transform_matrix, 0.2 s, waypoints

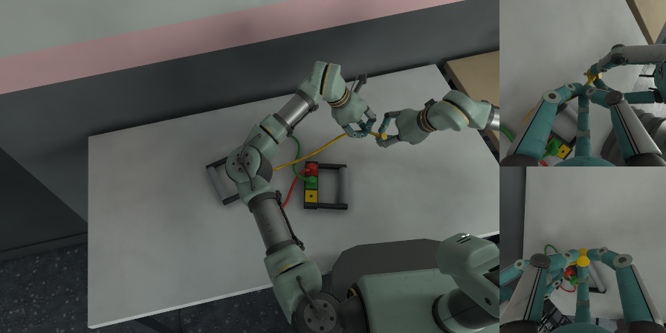R 536 -67 120, 35 40 -85, -88 -17 -44, 15, tips 0 -15 145, 13 8 145, -14 8 146. L 552 -12 142, -8 -55 -83, -20 -81 55, 0, tips 0 6 147, 8 -3 148, -9 -4 148. Base. Camera -56 301 1044, 50 2 -86, -8 -99 -7
right matrix: 0.317 -0.883 0.345 0.536 -0.903 -0.169 0.396 -0.067 -0.291 -0.437 -0.851 0.120; gripper: 0.015; thumb: 0.000 -0.015 0.145; index: 0.013 0.008 0.145; middle: -0.014 0.008 0.146
left matrix: 0.977 -0.198 -0.085 0.552 -0.211 -0.810 -0.547 -0.012 0.040 0.552 -0.833 0.142; gripper: 0.000; thumb: 0.000 0.006 0.147; index: 0.008 -0.003 0.148; middle: -0.009 -0.004 0.148
base: 0.000 0.000 0.000

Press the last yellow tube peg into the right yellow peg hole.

right matrix: 0.317 -0.884 0.345 0.536 -0.903 -0.169 0.396 -0.067 -0.291 -0.436 -0.851 0.120; gripper: 0.024; thumb: 0.000 0.012 0.127; index: -0.021 -0.011 0.116; middle: 0.021 -0.013 0.114
left matrix: 0.977 -0.198 -0.084 0.552 -0.211 -0.810 -0.547 -0.012 0.040 0.552 -0.833 0.142; thumb: 0.000 0.000 0.143; index: -0.002 0.001 0.142; middle: 0.001 0.000 0.142
